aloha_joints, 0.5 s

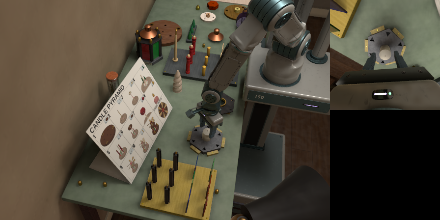R joints 25 40 -21 132 53 16 -47, 324 -248 76, 0 0 -100, -71 -70 0, 53. Torso joints 610. Base. Camera 1154 -212 1145, -63 -16 -76, -24 97 0
[0.432, 0.698, -0.361, 2.301, 0.921, 0.286, -0.826, 0.48, 0.610, 0.000, 0.000, 0.000]

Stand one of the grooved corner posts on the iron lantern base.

[0.200, 0.690, -0.621, 2.067, 0.694, 0.605, -0.620, 0.32, 0.610, 0.000, 0.000, 0.000]
